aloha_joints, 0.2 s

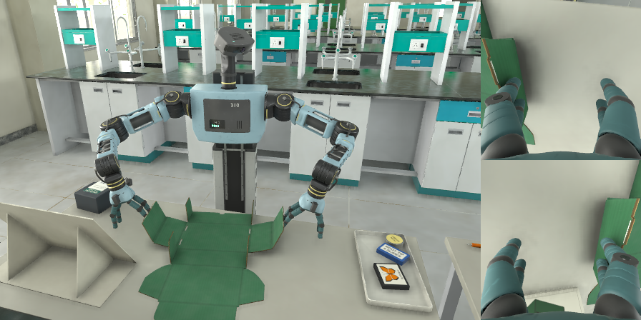R joints 56 59 -63 88 88 -81 -68, 499 -290 60, -1 28 -96, -3 96 28, 112, tips 19 -66 131, 19 66 131, -19 66 131, -19 -66 131. L joints 52 65 -59 92 89 -80 -67, 481 316 60, 1 -28 -96, -3 96 -28, 112, tips 19 66 131, 19 -67 131, -19 -67 131, -19 66 131. Torso joints 666. Base. Camera 1546 243 771, -91 -12 -40, -13 99 -1
[0.905, 1.129, -1.029, 1.607, 1.558, -1.391, -1.166, 1.00, 0.019, 0.066, 0.131, 0.019, -0.067, 0.131, -0.019, -0.067, 0.131, -0.019, 0.066, 0.131, 0.984, 1.025, -1.092, 1.536, 1.540, -1.413, -1.182, 1.00, 0.019, -0.066, 0.131, 0.019, 0.066, 0.131, -0.019, 0.066, 0.131, -0.019, -0.066, 0.131, 0.666, 0.000, 0.000, 0.000]

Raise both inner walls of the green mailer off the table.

[0.870, 1.095, -0.993, 1.618, 1.661, -1.337, -1.162, 1.00, 0.019, 0.066, 0.131, 0.019, -0.068, 0.131, -0.019, -0.069, 0.130, -0.019, 0.066, 0.131, 0.945, 0.993, -1.051, 1.549, 1.641, -1.363, -1.175, 1.00, 0.019, -0.066, 0.131, 0.019, 0.068, 0.130, -0.019, 0.068, 0.131, -0.019, -0.066, 0.131, 0.666, 0.000, 0.000, 0.000]
